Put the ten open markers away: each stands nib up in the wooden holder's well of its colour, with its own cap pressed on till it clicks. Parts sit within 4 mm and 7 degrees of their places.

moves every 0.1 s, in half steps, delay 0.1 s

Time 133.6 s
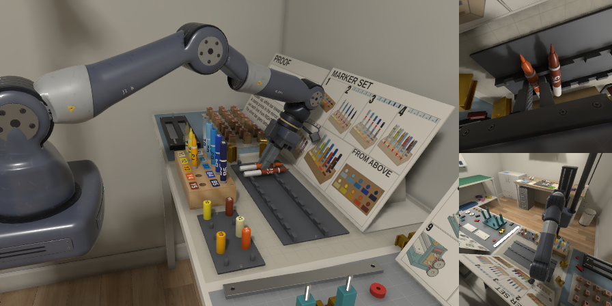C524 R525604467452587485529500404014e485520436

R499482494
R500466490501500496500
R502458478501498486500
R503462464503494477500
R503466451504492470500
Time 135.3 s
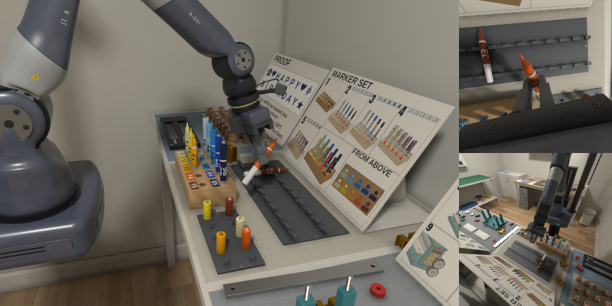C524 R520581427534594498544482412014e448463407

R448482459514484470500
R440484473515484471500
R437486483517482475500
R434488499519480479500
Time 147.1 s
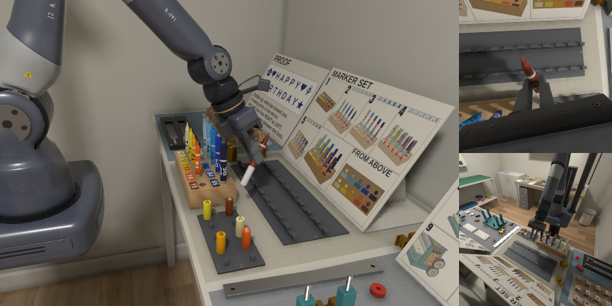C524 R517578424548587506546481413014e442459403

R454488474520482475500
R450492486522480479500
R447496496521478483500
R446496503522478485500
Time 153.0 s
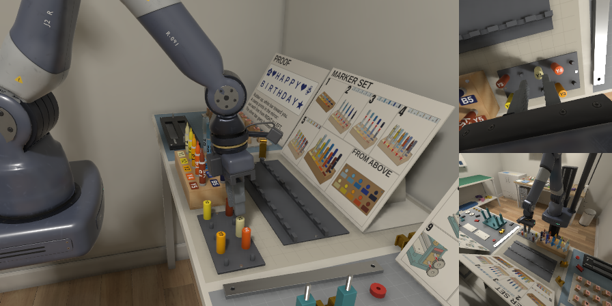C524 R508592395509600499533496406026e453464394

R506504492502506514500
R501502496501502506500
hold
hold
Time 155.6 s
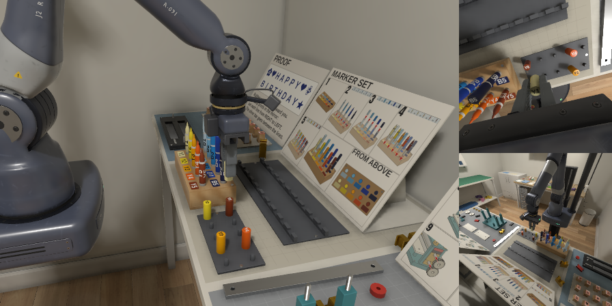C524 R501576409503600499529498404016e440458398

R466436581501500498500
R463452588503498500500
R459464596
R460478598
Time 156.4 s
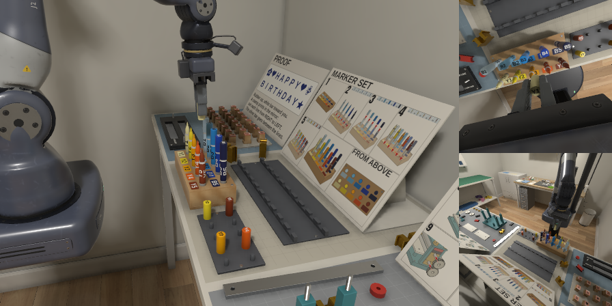C524 R484559448504600501529500404016e425455404

R460526591501498506500
R468534569499500504500
R478534544499500504500
R488520518
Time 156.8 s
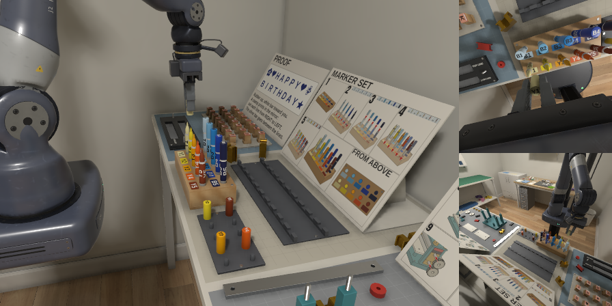C524 R475563468501600500530500405016e429457414

R496506505500500500500
hold
hold
hold
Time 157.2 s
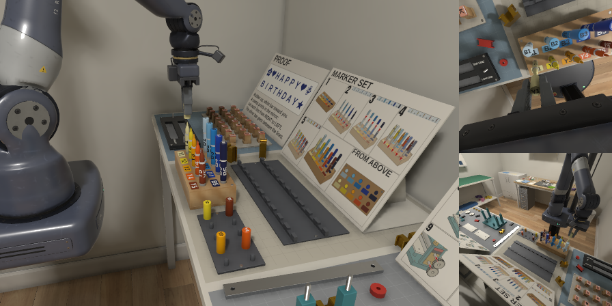C524 R473566470500600500530500405016e430458417

hold
hold
R501498496
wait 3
R498512499
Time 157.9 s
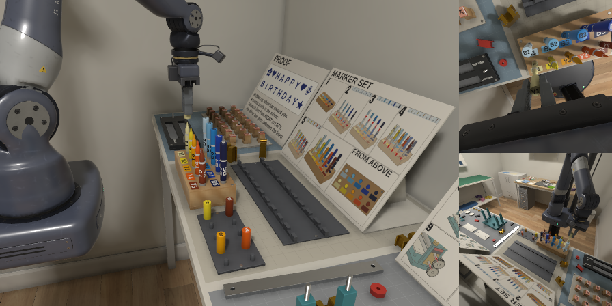C524 R474566470500600500530500405016e430458417

R498526499
R498534499
R498534499
R497532498
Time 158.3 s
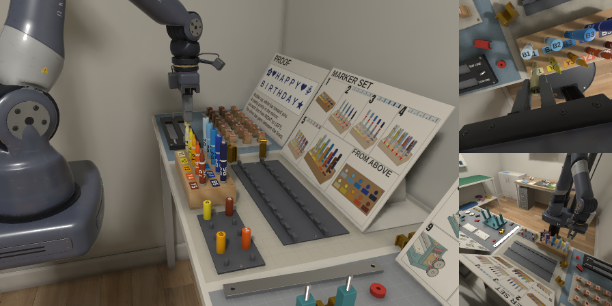C524 R473572470500600500530500405016e432460419

R498528499
R501522498
R500520497
hold
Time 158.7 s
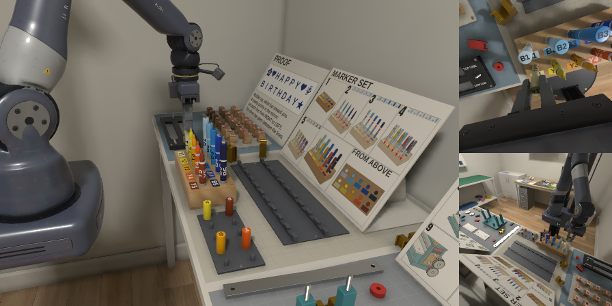C524 R473577470500600500530500405016e434461422

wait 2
R500506497
R500500497500500500510
R500498497
hold
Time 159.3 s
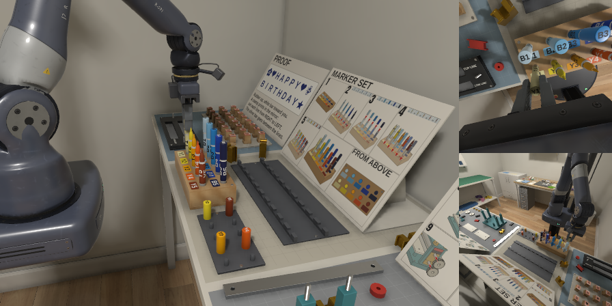C524 R473577470500600500530500405018e434461422

hold
R500494497
R500476497
R500458497
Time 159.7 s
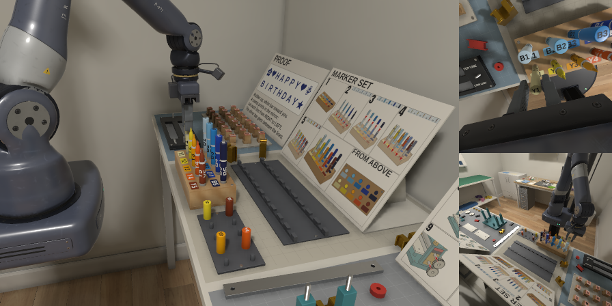C524 R473577470500600500530500405026e434461422

R497448488
R495448471502500501500
R492462440
R491486416500500503500
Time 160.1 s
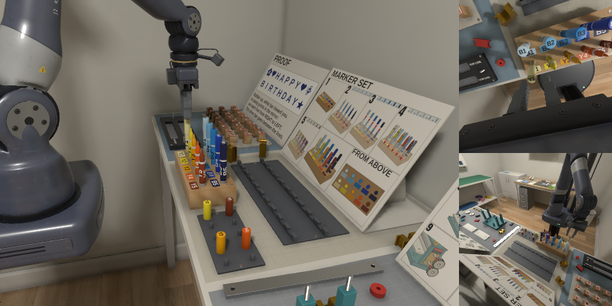C524 R473567467500600500530500405026e429458415

R495506401
R500522398
R506532397499500502500
R513536398
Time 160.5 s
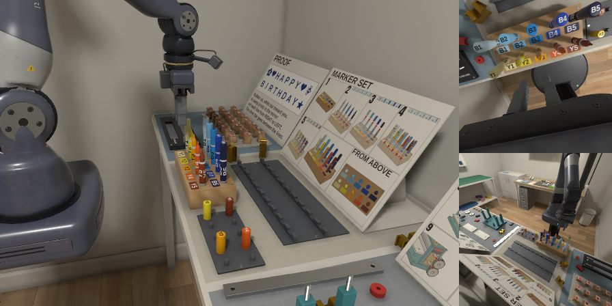C524 R472567448499600501530501404026e424454404

R519538403
R523540401
R531542407
R539544413498502499500
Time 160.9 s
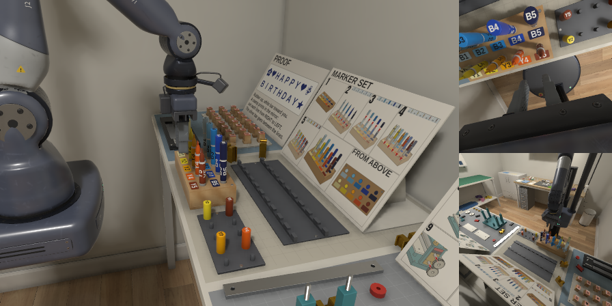C524 R476575426498600501530501404026e426454400

R553552427
R561558446500500497500
R550556466
R532546482497498498500
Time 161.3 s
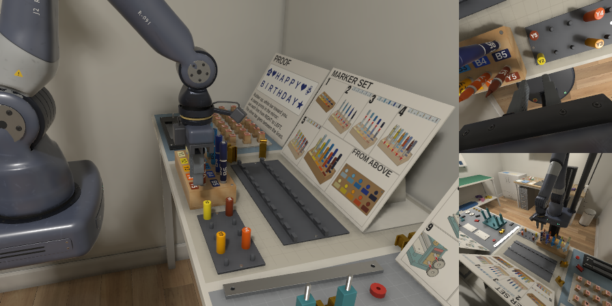C524 R487586410499600501529501404026e441458399

R515526494
hold
R500500500501500498500
hold
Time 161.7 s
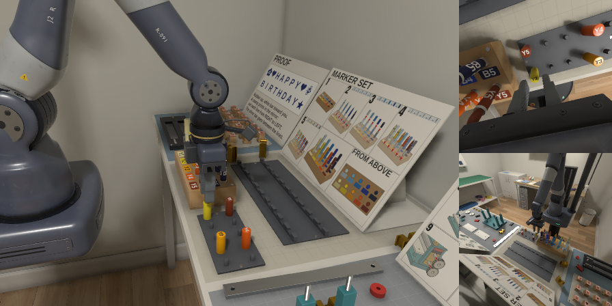C524 R491593408500600500530500404026e449462399

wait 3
R500498500
R499498502
hold
hold
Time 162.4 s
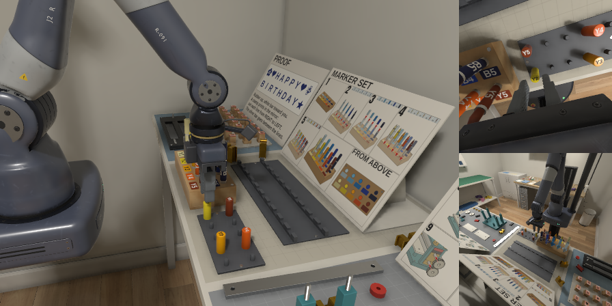C524 R491593408500600500530500404026e449462399

hold
R498520499
R498538499
R498546499
R498542499
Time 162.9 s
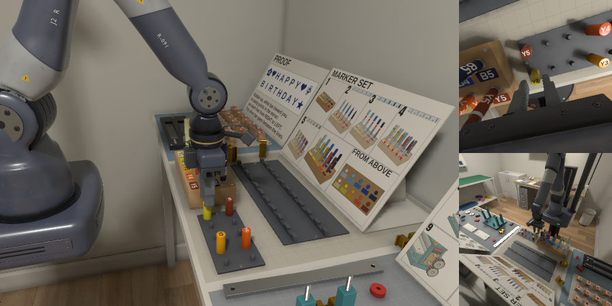C524 R491597408500600500530500404026e452464400

R498526499
hold
hold
R500498500500500500474
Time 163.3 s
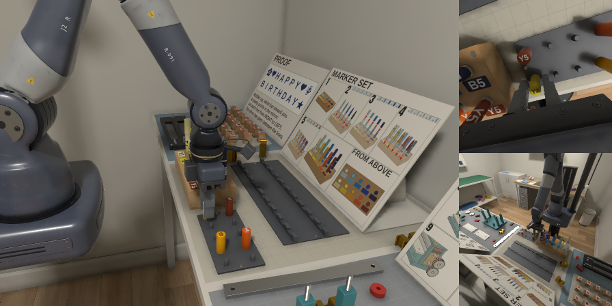C524 R491603408500600500530500404026e458467401

hold
hold
hold
hold
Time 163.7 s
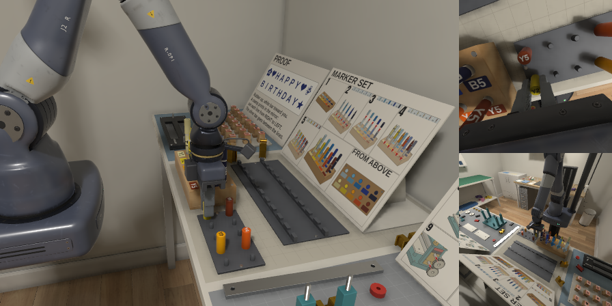C524 R491603408500600500530500404017e458467401

hold
R498478499
R497452498
R485434496500502500500
R473426499500502503500
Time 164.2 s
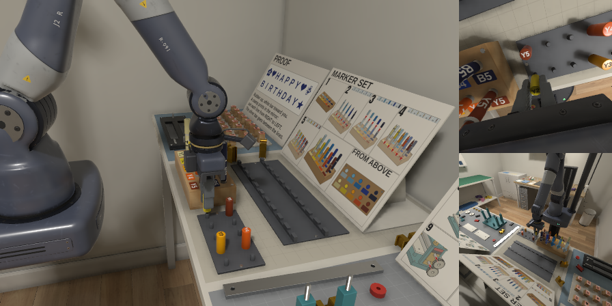C524 R491596408500600500529500404016e453464400

R459430519
R451440545500500503500
R451450568500500503500
R457454583
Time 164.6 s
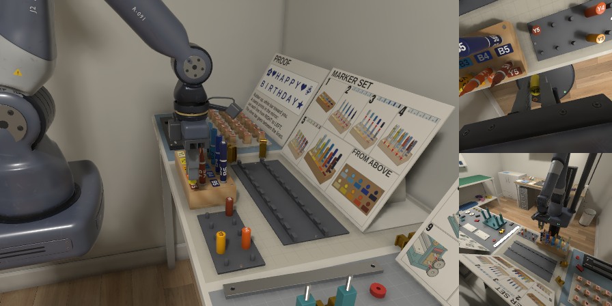C524 R482582415499600500529500404016e435457399

R464456589
R471454594503498502500
R475454598
R481456597
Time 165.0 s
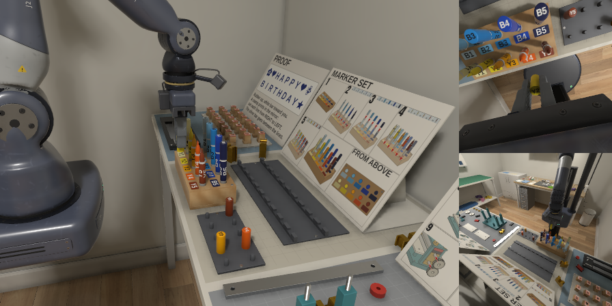C524 R474572434498600501530501404016e425454401

R497466597501500498500
R515478594500500497500
R526492577500500497500
R526504551500500497500
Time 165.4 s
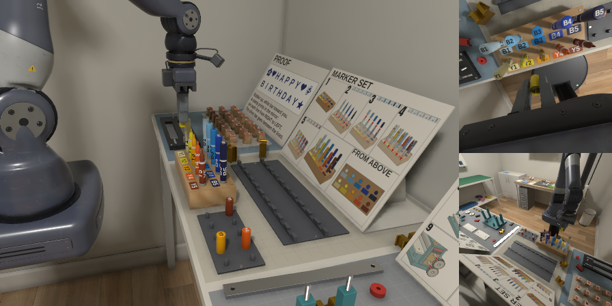C524 R474565455499600500530500405016e425455407

R518506525
hold
hold
R498498499
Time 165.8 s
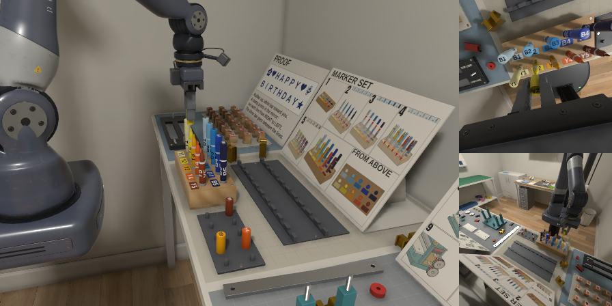C524 R477566460500600500530500405016e429457412

R498500499
R500512497
R499526494
R501532496
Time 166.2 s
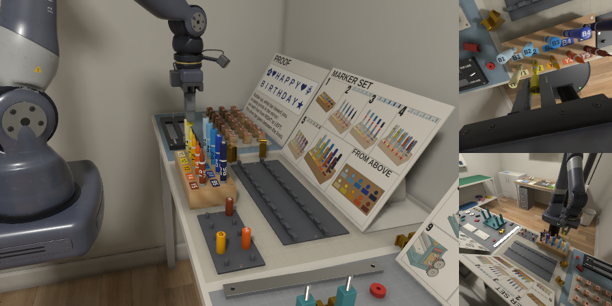C524 R476568460500600500530500405016e430457412

R500534497
R498532499
R498528499
R500524497
